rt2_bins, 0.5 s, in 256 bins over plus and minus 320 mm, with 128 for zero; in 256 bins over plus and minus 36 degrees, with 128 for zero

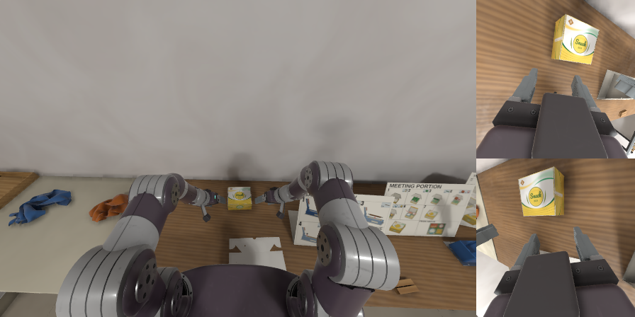R 470 -120 939, 27 47 -84, 19 -88 -44, 70. L 459 121 939, 37 -36 -86, 1 -92 39, 70. Base. Camera 25 2 1674, 72 2 -69, 2 -100 0

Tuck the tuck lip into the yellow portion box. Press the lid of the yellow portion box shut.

1 128 128 128 128 128 128 65 128 128 128 128 128 128 65 128 128 128
